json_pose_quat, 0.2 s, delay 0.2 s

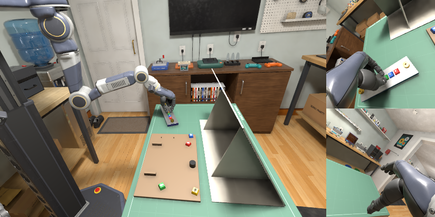R 485 -237 250, 64 -5 -77, 76 -6 64, 96, tips 15 -12 123, 21 106 124, 4 106 125, -13 107 122, -28 104 102. L 420 424 43, 0 0 -100, -79 -62 0, 0, tips 15 -38 125, 16 -57 126, 6 -43 74, -10 -40 66, -22 -39 60. Base. Camera 734 -234 471, -40 77 -49, 90 43 -7
{"right": {"position": [0.485, -0.237, 0.250], "rotation": [0.250, 0.688, 0.640, 0.233], "gripper": 0.096, "thumb": [0.015, -0.012, 0.123], "index": [0.021, 0.106, 0.124], "middle": [0.004, 0.106, 0.125], "ring": [-0.013, 0.107, 0.122], "little": [-0.028, 0.104, 0.102]}, "left": {"position": [0.420, 0.424, 0.043], "rotation": [0.002, -0.899, 0.438, -0.001], "gripper": 0.000, "thumb": [0.015, -0.038, 0.125], "index": [0.016, -0.057, 0.126], "middle": [0.006, -0.043, 0.074], "ring": [-0.010, -0.040, 0.066], "little": [-0.022, -0.039, 0.060]}, "base": [0.000, 0.000, 0.000]}

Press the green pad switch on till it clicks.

{"left": {"position": [0.420, 0.424, 0.035], "thumb": [0.014, -0.038, 0.125], "index": [0.016, -0.056, 0.126], "ring": [-0.010, -0.040, 0.067], "little": [-0.021, -0.039, 0.060]}}
